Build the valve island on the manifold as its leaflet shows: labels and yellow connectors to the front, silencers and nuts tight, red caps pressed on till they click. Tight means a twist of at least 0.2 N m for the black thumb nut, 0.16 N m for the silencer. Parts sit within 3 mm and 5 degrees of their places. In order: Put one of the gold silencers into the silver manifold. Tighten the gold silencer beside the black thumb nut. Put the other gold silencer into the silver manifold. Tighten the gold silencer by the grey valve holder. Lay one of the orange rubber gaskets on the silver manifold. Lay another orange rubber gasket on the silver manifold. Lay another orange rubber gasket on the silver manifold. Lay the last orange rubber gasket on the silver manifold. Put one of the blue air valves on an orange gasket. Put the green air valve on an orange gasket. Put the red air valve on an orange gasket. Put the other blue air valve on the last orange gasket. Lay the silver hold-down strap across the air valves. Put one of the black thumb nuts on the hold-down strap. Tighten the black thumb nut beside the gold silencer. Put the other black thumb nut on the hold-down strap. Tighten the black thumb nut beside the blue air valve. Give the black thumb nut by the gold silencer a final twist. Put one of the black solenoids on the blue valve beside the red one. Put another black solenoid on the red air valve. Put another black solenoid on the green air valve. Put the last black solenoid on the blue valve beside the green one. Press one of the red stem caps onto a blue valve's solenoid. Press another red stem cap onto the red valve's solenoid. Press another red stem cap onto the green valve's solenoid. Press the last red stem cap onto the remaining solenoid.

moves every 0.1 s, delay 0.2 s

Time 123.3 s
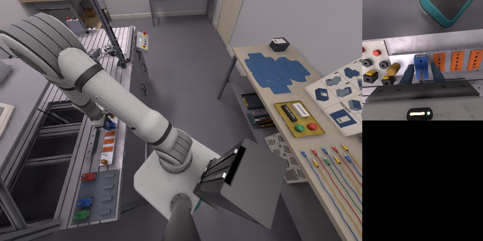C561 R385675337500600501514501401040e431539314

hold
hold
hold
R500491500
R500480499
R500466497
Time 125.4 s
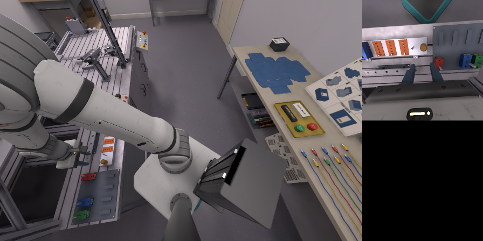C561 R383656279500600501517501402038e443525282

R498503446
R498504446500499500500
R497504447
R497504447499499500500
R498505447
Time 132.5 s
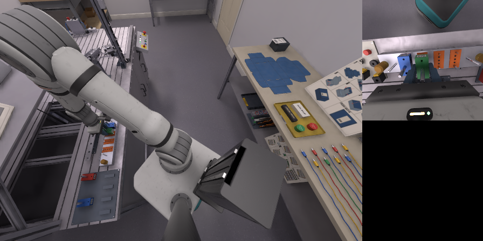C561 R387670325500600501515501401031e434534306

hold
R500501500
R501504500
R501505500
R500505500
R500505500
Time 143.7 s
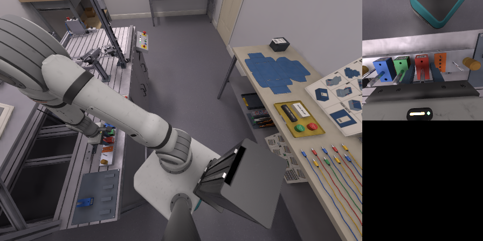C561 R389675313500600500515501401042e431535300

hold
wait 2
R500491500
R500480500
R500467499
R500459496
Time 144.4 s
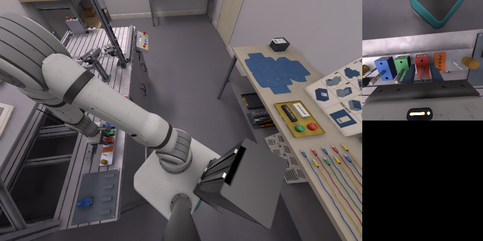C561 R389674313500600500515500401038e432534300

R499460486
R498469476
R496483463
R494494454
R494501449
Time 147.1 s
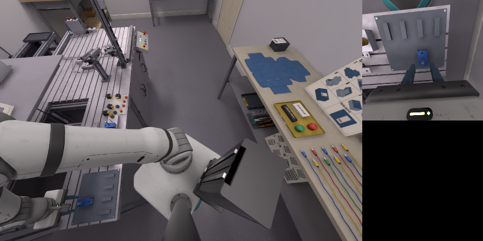C561 R380664235500600500514501401038e435535258

R500524500
R501529500
R501527500
R500522500
R500515501
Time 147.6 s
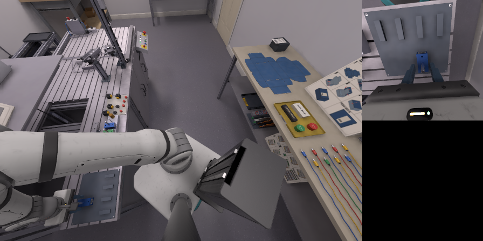C561 R380675235500600501514501401038e430539256

R500509501
R500505500
hold
R500501500
R501500500500500500462
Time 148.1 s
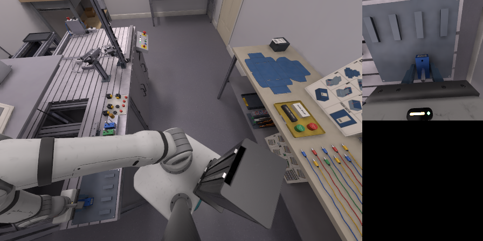C561 R380681235500600500515500401038e425544254

hold
R500500500
hold
hold
hold
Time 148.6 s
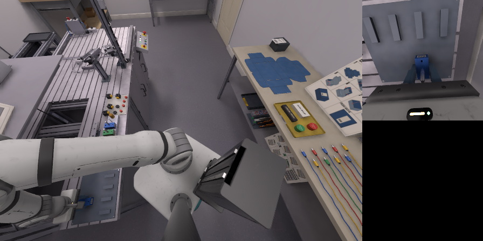C561 R380681235500600500515500401032e425544254

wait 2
R500492503
R501484509
R504478524
R507477539
R507479548
R508481551
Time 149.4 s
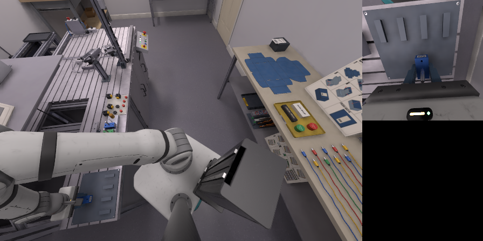C561 R381676239500600500515500401031e428540258

R508483552
R509483553
R509484553
R508484553
R507484553
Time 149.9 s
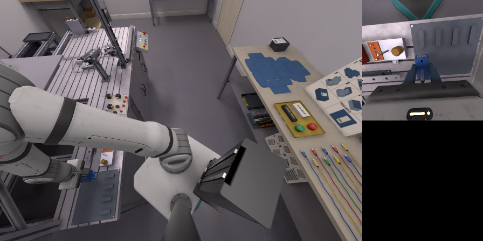C561 R385666266500600500514500401031e436530274

R508486552
R507495546
R506506538
R504518526
R502524514
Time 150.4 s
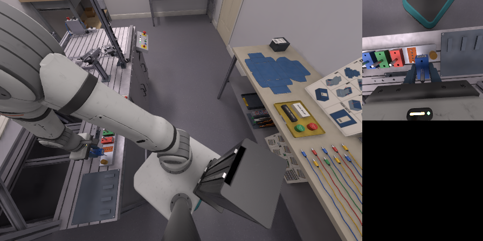C561 R389660293500600500514500401031e443525288

R501521505
R500514501
R500507501
R500503500
R500501500
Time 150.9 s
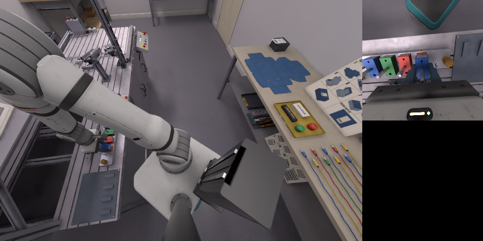C561 R391669300500600500515500401031e436530292

hold
hold
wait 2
R500501500
R500504500
R500505500
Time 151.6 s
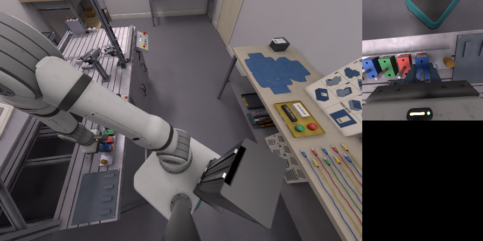C561 R390670300500600501515501401031e435531293

R500504500
R500505500
R500506500
R500506500
R500504500
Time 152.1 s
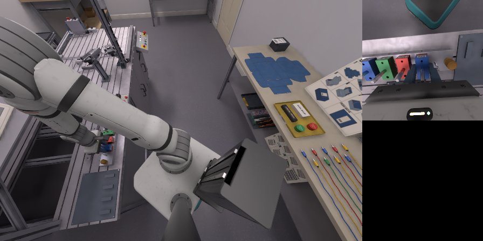C561 R390673300500600500515500401031e433532293

hold
hold
R500501500500500500514
R500501500500500500507
hold
hold
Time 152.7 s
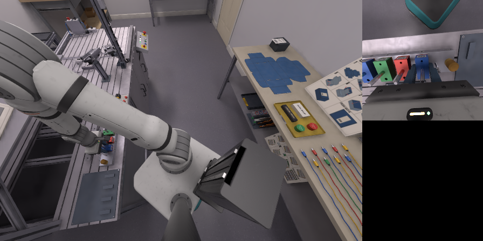C561 R390675300500600501515501401031e431533293

hold
hold
R500491500
R500481500
R498469501500504500500
R495462502500509500500
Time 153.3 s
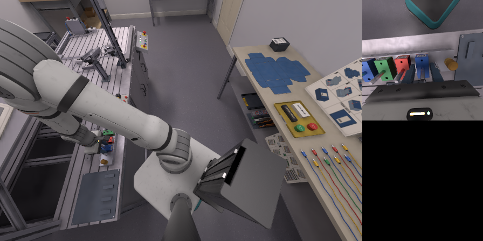C561 R390673300500600501515501401038e432533293

R488466506500518500500
R482477509500528500492
R475492513499538500500
R471503515500545500500
R470512516500548500500
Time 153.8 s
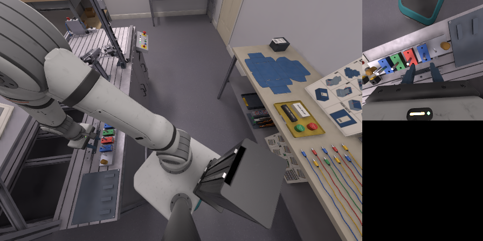C561 R384657303500600501482501402038e442526292

R469517516500549500500
R469520516500549500500
R471522515500547500500
R477521512500538501500
R483518509500528501500
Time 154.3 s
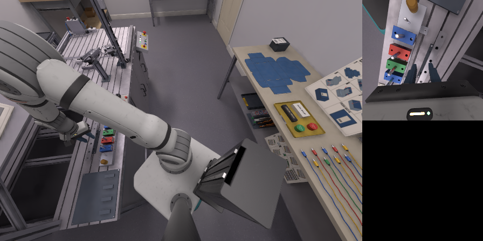C561 R368665312500600500413501451030e429535297

R490513505500516501500
R495509502500507500500
R499505501
R500503500
hold
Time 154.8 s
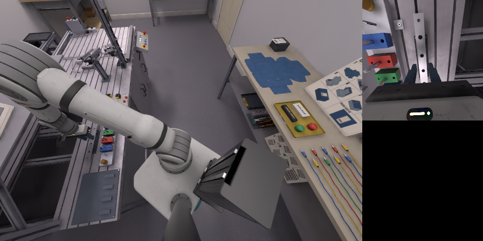C561 R362673315500600500401500485030e421544301

hold
hold
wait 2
R500506500
R500511501
R501512501
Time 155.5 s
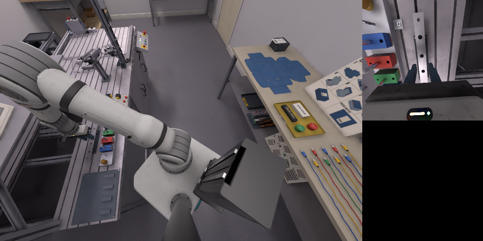C561 R362673315500600500401500485030e421544301

R501509500
R501506500
R500504500
hold
hold
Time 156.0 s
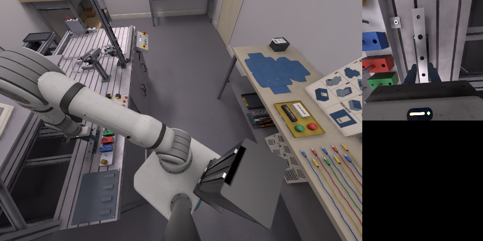C561 R362679315500600500401500485030e418547301

R500499500501501500470
hold
R500500499500500500500
hold
R500500500
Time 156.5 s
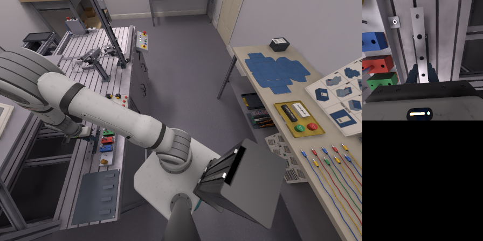C561 R362679315500600501401500486024e418547301

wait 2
R502490500
R505480501
R516467502
R528460504
R539460505
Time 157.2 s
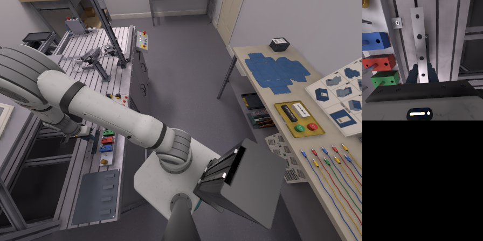C561 R363675315500600500401500485024e420545301

R544466506500500500500
R540476505
R533484504
R522494503
R512502502
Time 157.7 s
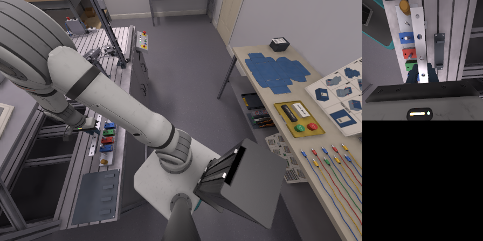C561 R381658318499600500401499485024e439529300

R504505501
R501503500
hold
hold
hold
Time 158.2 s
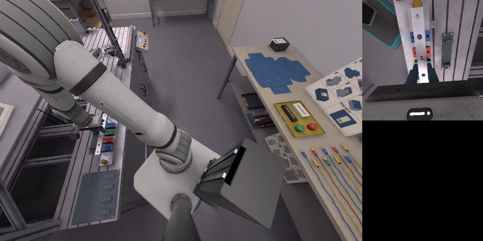C561 R388658319500600500401500485024e443527300

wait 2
R500502501
R500505501
R501506501
R501505500
R500507500501500500500
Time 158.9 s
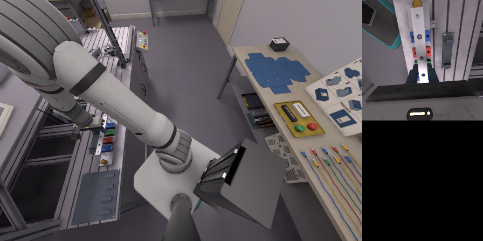C561 R388659319500600500401500485024e442527300

R500510500
R500513500
R500514500
R500514500
R501513500
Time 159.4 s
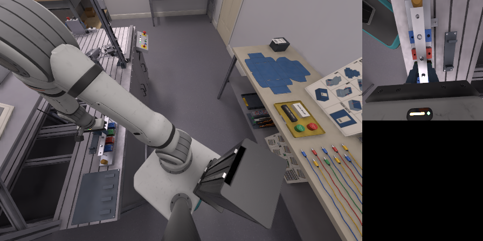C561 R388664319500600501401500485024e438530301

R501510500
R501506500
R500502500
R500500500
hold
